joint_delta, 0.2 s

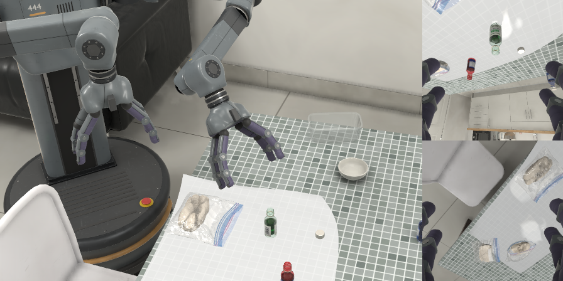R joints 106 19 -90 83 104 -97 -26, 670 17 359, 0 0 -100, 0 100 0, 151, tips 22 -87 176, 22 87 176, -22 87 176, -22 -87 176. L joints 76 73 -91 121 39 -66 -13, 702 337 189, 62 17 -77, -26 96 0, 144, tips 22 81 176, 22 -81 176, -22 -81 176, -22 81 176. Torso joints 408. Camera 1962 -198 1325, -75 26 -61, 37 93 -6

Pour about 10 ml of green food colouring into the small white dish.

L491498497496489507506483t500491500i500511500m500511500r500489500
